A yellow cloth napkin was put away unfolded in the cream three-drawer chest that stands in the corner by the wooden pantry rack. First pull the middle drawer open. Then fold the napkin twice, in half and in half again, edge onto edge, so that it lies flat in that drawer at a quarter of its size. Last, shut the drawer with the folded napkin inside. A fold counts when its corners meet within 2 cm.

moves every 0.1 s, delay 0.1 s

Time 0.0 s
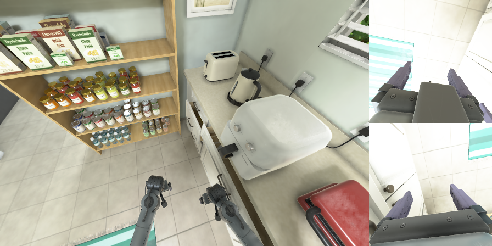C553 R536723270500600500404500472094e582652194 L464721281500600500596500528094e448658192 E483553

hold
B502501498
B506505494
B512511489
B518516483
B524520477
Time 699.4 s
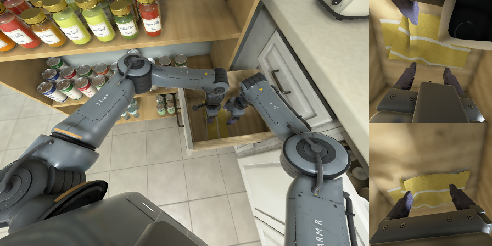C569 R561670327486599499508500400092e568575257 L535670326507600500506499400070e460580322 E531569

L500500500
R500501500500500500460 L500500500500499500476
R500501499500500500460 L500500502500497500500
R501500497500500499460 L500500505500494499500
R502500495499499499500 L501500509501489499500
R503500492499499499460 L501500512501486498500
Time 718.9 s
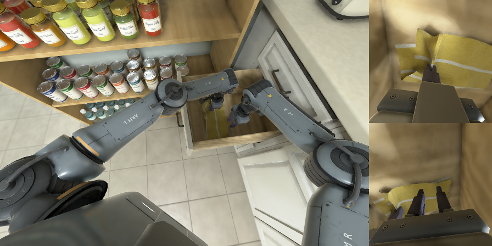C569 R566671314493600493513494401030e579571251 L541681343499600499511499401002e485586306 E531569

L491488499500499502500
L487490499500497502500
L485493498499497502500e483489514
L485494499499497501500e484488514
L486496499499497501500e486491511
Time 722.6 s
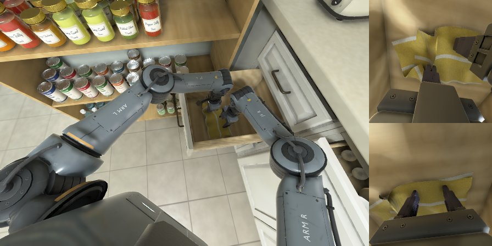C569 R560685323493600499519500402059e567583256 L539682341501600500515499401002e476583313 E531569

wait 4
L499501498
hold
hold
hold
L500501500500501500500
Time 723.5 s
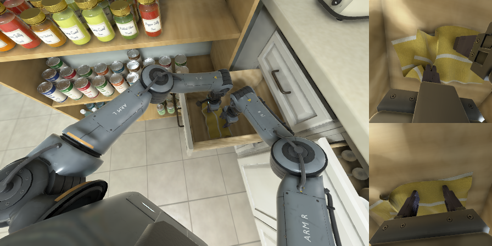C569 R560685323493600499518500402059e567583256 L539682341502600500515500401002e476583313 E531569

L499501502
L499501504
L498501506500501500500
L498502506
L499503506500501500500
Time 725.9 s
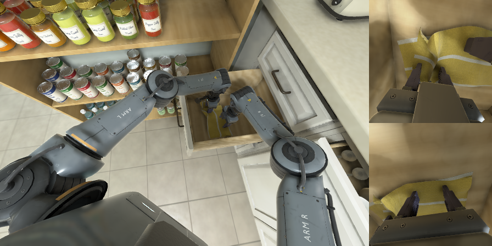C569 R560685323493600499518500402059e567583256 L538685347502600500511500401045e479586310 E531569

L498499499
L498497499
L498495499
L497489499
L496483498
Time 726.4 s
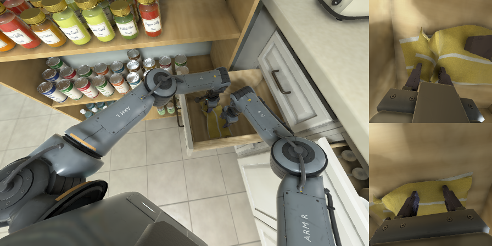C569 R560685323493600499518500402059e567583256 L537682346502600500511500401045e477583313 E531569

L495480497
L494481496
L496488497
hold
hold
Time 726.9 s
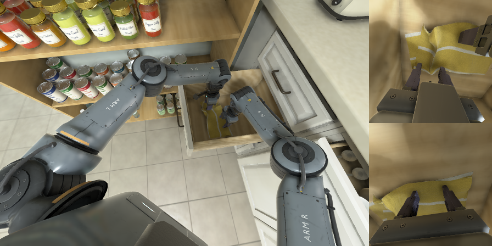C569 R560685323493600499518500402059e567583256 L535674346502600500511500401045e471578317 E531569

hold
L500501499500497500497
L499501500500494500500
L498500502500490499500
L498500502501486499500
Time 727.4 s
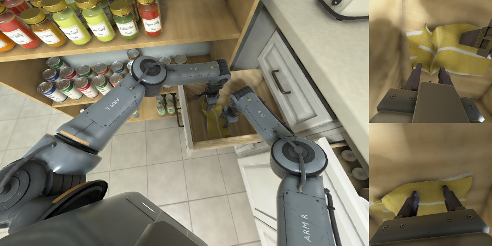C569 R560685323493600499518500402059e567583256 L534674346502600500523500403042e470579317 E531569

L497501502501483499500e493499503
L497501503501482499500
L497500504501483499500
L497500503501483499500
L497501503502482498500
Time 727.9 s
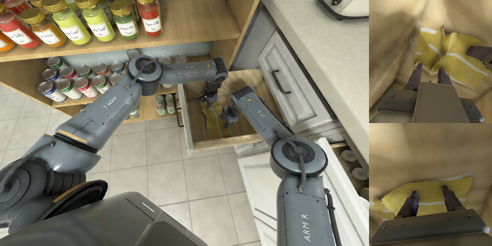C569 R560685323493600499518500402059e567583256 L533674349504600504554501416042e467579319 E531569

L497501503502482498500
L497500503501483499500
L497500503501483499500
L497500503501482499500
L496501503501482499500
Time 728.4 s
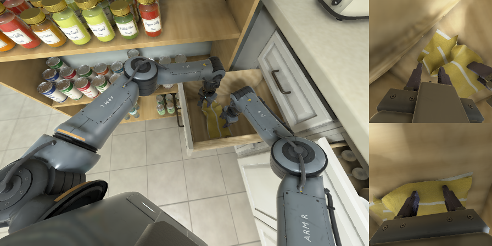C569 R560685323493600499518500402059e567583256 L531674351504600508577502437042e464582320 E531569

L497500503501483499500
L497500503502482499500
L497500503502482498500
L496501503501483499500
L496502503501484499500
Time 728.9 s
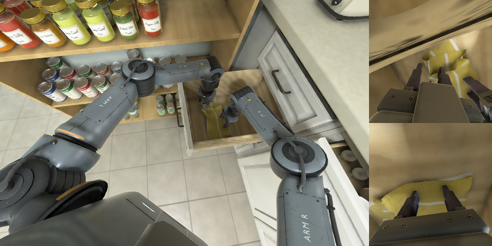C569 R560685323493600499518500402059e567583256 L529674353503599512595501469042e462584320 E531569

L498503502501485499500
L498507502501489499500e500502499
L499510501500494499500
L499509500500498500500
L500507499
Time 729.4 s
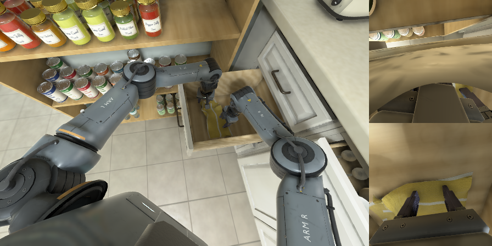C569 R560686323493600499518500402059e567583256 L529677355502599514599500483042e463586320 E531569

L500504499
hold
hold
hold
L501506499
L501512499
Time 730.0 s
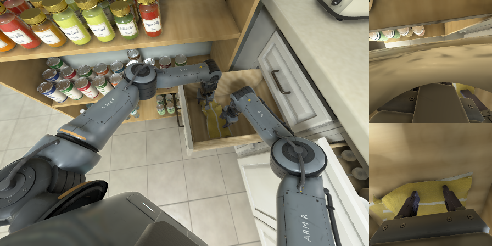C569 R560686323493600499518500402059e567583256 L529679355502599514599500483042e463587319 E531569

L500513498
L500511498500500500492
L500508499
L500504499
L500502499
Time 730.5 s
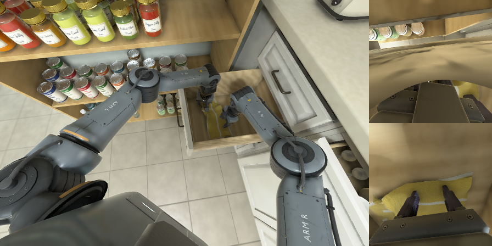C569 R560686323493600499518500402059e567583256 L529684354502599514599500483034e465590318 E531569

L500501499500500500486
hold
hold
hold
L499500499500500500490
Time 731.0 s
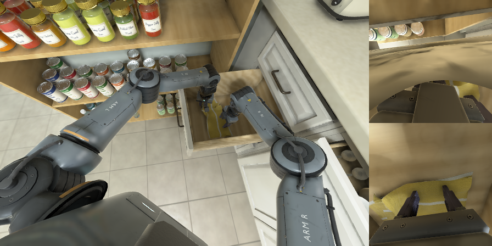C569 R560686323493600499518500402059e567583256 L529684354502599514599500483013e465590318 E531569

L499501499500500500490
L500501499500500500495
L500501499500500500495
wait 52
L500500499
L500496499
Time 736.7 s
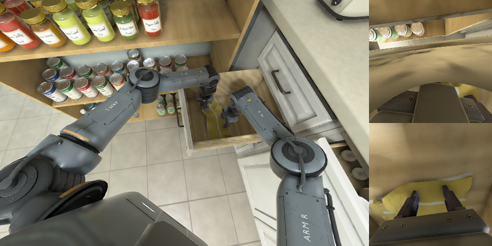C569 R560686323493600499518500402059e567583256 L529684355502599514599500483002e464590318 E531569

L500491499
L502487500501498500500
L504485500501496500500
L502490499
hold
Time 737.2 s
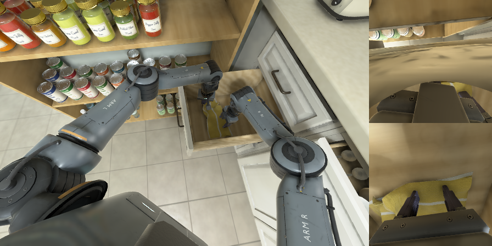C569 R560686323493600499518500402059e567583256 L530678355502599515599500487002e464587319 E531569

hold
hold
R500504495 L502500499501499500500
R501504494 L504498500502498500500
R501504492500501500500 L505496502502497500500
R501504491 L506495503502496499500
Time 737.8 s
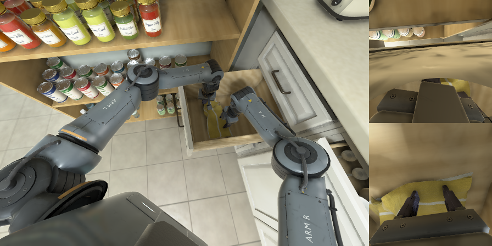C569 R560686322493600499518500402059e569583255 L531677356501598517599501489002e466586318 E531569

R501504491500502501500 L507495503503495499500
R501504491 L506495503503495500500
R501504490 L507494503503496500500
R501505491499501500500 L506494503503496500500
R500505492 L505496502502496500500
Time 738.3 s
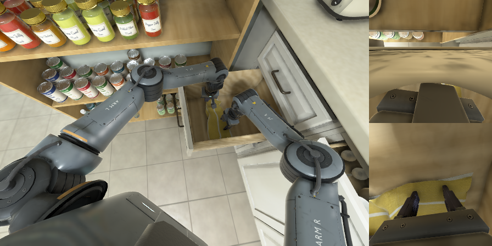C569 R561686318493600499516500401059e573582253 L535673358501597523600500498002e470585317 E531569

R500504493500501500500 L503498501501497500500
hold
hold
hold
hold
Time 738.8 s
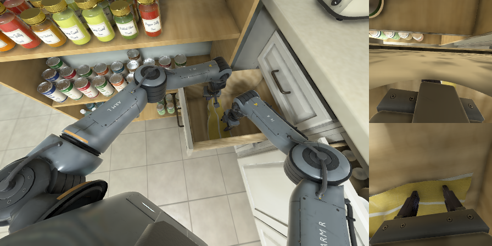C569 R561686317494600499515500401059e575582252 L536673359500597524600500501002e471585316 E531569

L498503499
L495505498499500499500
L492509498498499498500
L491511498498499497500
L492512497499499496500
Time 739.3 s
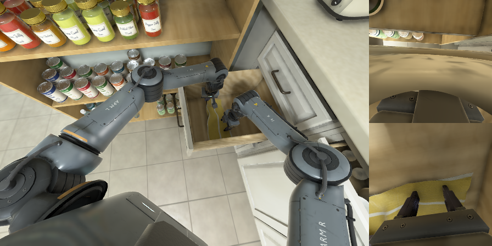C569 R561686317493600499515500401059e575582252 L533676358502598522600497501002e467587318 E531569

L493512498499499496500e482505506
L495512498499500495500e483504506
L496511497500500494500
L496510497500500496500
L498507498500500497500
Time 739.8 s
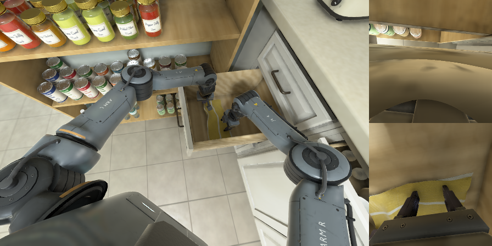C569 R561686317494600499515500401059e575582252 L531682357511597521599488502002e457590321 E531569

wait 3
L499501499
R499504497
R497504497
R495503497
R493499497
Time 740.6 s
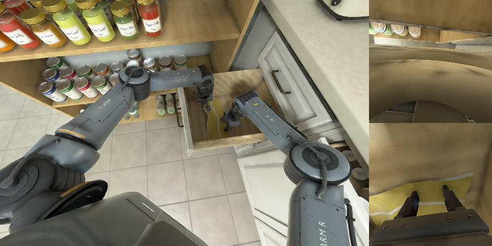C569 R561686317494600499515500401059e575582253 L531683358512597521599487502002e456591321 E531569

R493495497500500500500
R495488499500500499500
R497484500500500498500
R498485501
R498488500500500499500
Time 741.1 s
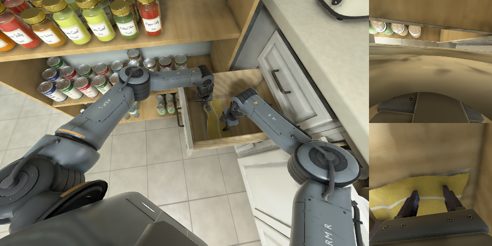C569 R558680317496600499515500401059e576577252 L531683357512597521599487502002e456591321 E531569

R499494499
hold
hold
R498500499500500500460
R491500494500501500460
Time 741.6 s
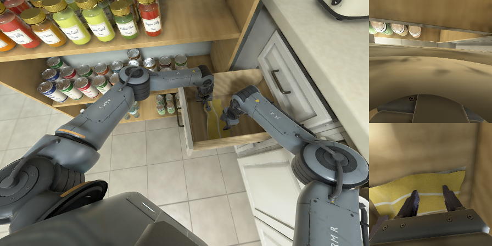C569 R557678316496600499515500401059e577576252 L530683357512597521599487502002e456591321 E531569

R482500487499501500460 L500500500
R471501478497501500500
R462502472496501500460e499498501
R462506474496500499460e494501502
R468512480497500499500
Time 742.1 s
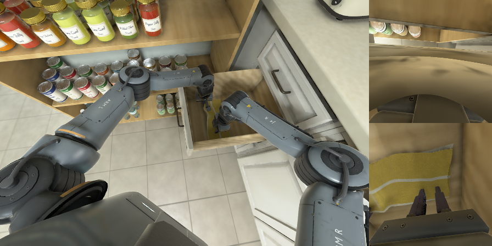C569 R542679305497600495513495401019e577576252 L531683357512597521599487502002e456591321 E531569

R480515489
R493515495
R499512498
R500510499 L500499500
R499505499499500500500 L499496500
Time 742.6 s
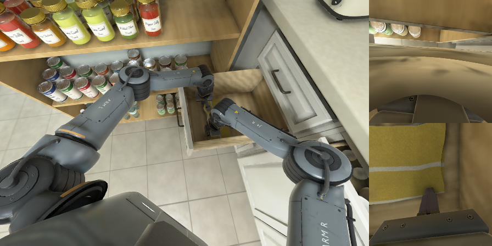C569 R536686302497600493513494401000e574581253 L531683357512597521599487502002e456591321 E531569

R499504498 L498492500500499501500
R499504496 L497488499500499502500
R499504495499500501500 L497486499500500502500
R499504494498500501500 L497489499
L498492499500500501500
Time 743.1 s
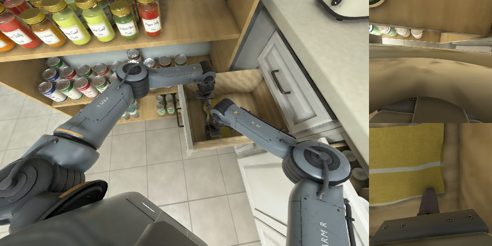C569 R536686301497600492513492401000e574581253 L529676357510597522599489503002e455588322 E531569

R499504495
hold
L499501498
hold
hold
L501498498
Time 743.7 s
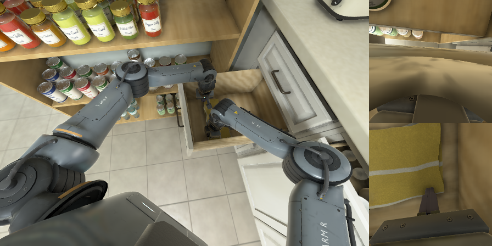C569 R536686300497600492513492401000e574581253 L529676357509597522599490503002e455587322 E531569

L503495497499502500500
L507491496499504500500
L511487496498505500500
L514484495497506499500
L515484494497506498500
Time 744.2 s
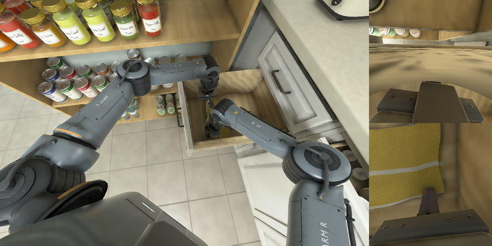C569 R536686300497600492513492401000e574581253 L534670356512598518599489495002e458584322 E531569

L515486492497506498500
L517486491497507497500
L517488492497506497500
L515490493498505497500
L512493494498504498500
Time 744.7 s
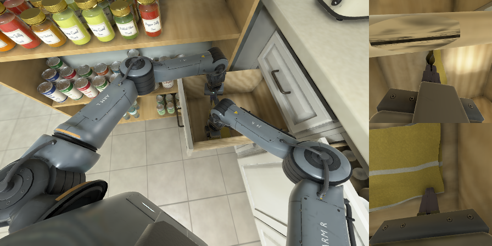C569 R536686300497600492513492401000e574581253 L544662352519598511597483484002e463581321 E531569

L507496496499503499500
hold
hold
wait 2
L494503501500498501500
L488505503501496502500
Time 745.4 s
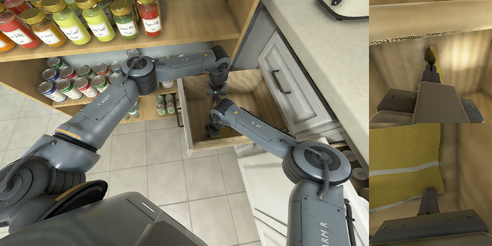C569 R536686300497600492513492401000e574581253 L545661351519598510597483483002e463581320 E531569

L480508506502494503500
L475511507502492504500
L475516506503491504500
L477519505503491503500
L480520504503492501500
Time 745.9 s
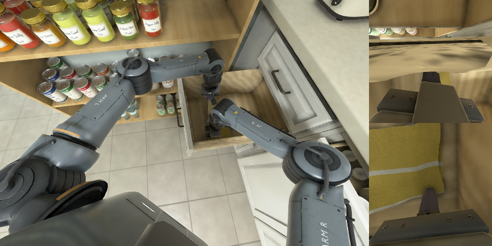C569 R536686300497600492513492401000e574581253 L532668355511598518599490497002e457584322 E531569

L482521504503492500500
L488520502502494500500
L493518501501496500500
L495516501500497500500
L495516500500497500500e500505499
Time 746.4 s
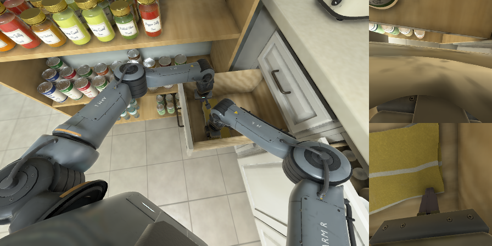C569 R536686300497600492513492401000e574581253 L526678357509597522599490507002e453590322 E531569

L497513499
L499509499500499499500
L499505500
hold
hold
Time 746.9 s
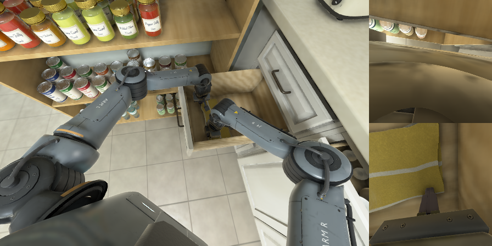C569 R536685300497600492513492401000e574581253 L525683358509597522599489510002e453591322 E531569

hold
R500501498
R501497498
R504491501
R509485507501500501540 L500500500
R519484515503499501540
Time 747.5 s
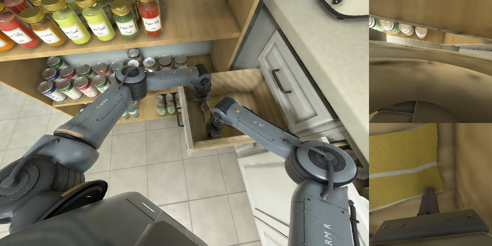C569 R538682301497600492513492401000e576579252 L525682358509597522599489510002e453591322 E531569

R528487522504498500540 L500500500
R532491529504498500540
R530496534504498500540
R523500539503498500540
R515504540502498500540
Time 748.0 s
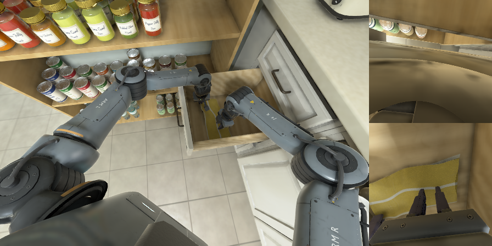C569 R553678318496600499517499401040e573577254 L525683357509597522599489510002e453591322 E531569

R508504531501499500531
R504503520
R502502509
R501501502
hold
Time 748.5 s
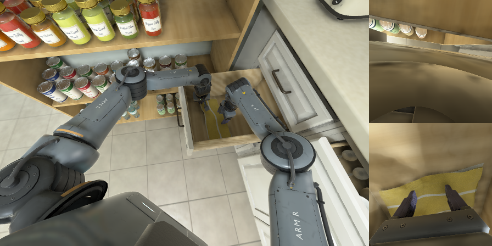C569 R556679328496600499518500402071e559581259 L525683357509597522599489510002e453591322 E531569

hold
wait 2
L500500500500500500528
hold
L499500500500500501500
L498500499
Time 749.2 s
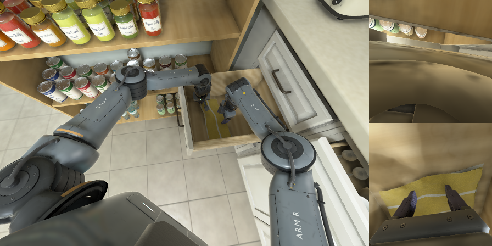C569 R556679328496600499518500402071e560581259 L525683358509597522599489510012e453591322 E531569

L498500499500500501500
L496500499
L492500498500499503500
L488500497500500504500
L489495496499502504500
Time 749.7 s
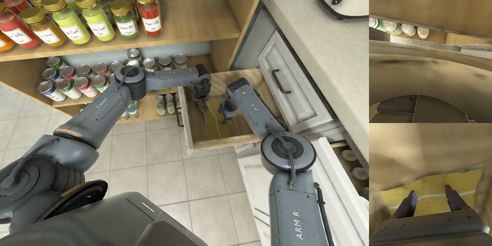C569 R556679328496600499518500402071e560581259 L522682356504597522599493510030e452591322 E531569

L490489496498503505500
L495481495498506504500
L501478494497510502500
L503483494497513502500
L505490494497515502500
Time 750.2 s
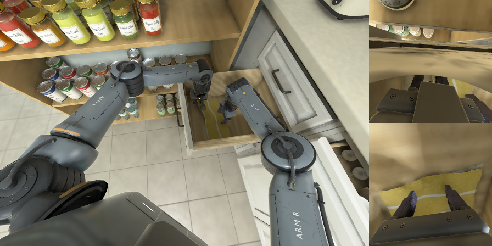C569 R556679328496600499518500402071e560581259 L519674354501598518600499498030e451586324 E531569

L506496494497517501500
R500500500 L506498494497518501500e502494500
L505499495497518501500e503494500
L505499495497518501500e505495500
L505500495497518501500
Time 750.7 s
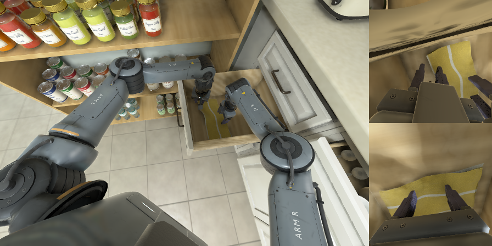C569 R556679328496600499518500402071e559581259 L523672350504599511592501462030e453584324 E531569

L505499495497518501500
L505499495497517501500
R500500500500499500500 L505499494497517501520
R499501501 L505499494497518501500
R499502501 L504499495497518500500
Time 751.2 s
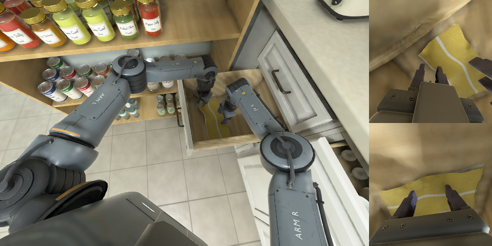C569 R556679328496600499519500402071e559582259 L525672348505600504576499435030e456582323 E531569

R498503502500499499500 L504499496498518499500e502493500
R497503502500498499500 L504498496499518499500e504487501
R496503502501498499500 L504498496498518499500e505488500
R498503502501498498500 L504498496498518499500
R499503503 L504499496498517499500
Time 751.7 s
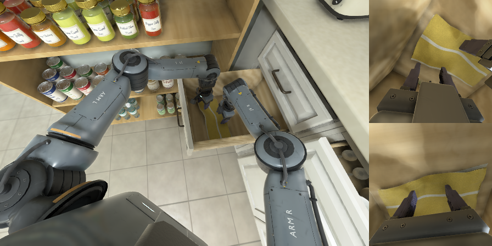C569 R555681329498600500521500402071e556583260 L527671345506600498549495413050e458577323 E531569

R498503503500499499500 L503499497498515498500
R497502501 L502499498499511499500
R499502500500499500500 L501499499500507500500
R500501500 L501500499500504500500
L500500499
